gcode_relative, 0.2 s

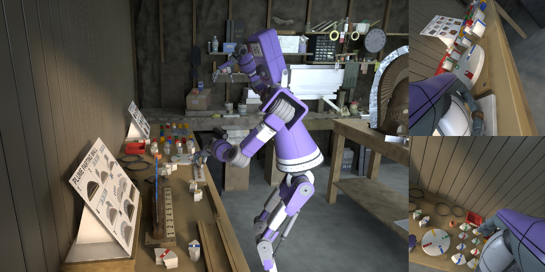R 338 -371 534, 1 0 -100, 100 0 1, 96, tips 15 -12 123, 21 106 124, 4 106 125, -13 107 122. L 482 -155 8, 30 17 -94, -63 78 -6, 5, tips 18 -31 106, 19 -58 108, 6 -43 72, -10 -41 63. Base. Camera 272 1591 737, 9 -96 -28, -100 -10 1

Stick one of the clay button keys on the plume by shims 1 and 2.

T2 G91 G1 X0.0 Y0.0 Z0.0 A0.0 B0.0 C0.0 S0.0
T2 M100 (thumb) -0.3 -1.2 -0.3
T2 M100 (middle) 0.0 0.0 -2.6
T2 M100 (ring) 0.0 0.0 -2.5
